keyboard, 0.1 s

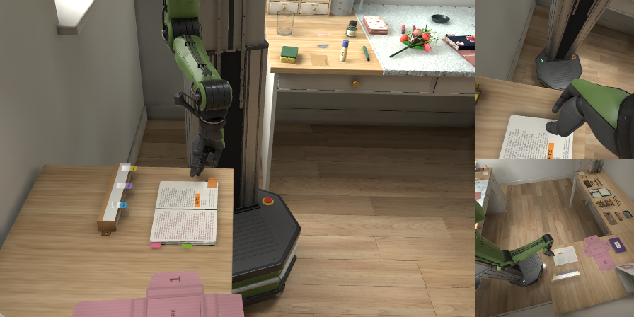R -84 790 1002, -31 81 -50, 27 58 77, 12, tips 15 28 125, 15 65 125, 6 44 74, -10 40 66. Base. Camera 827, 2 60 80, 100 -3 0

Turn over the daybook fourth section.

> a6 s1 k4 e1 l1
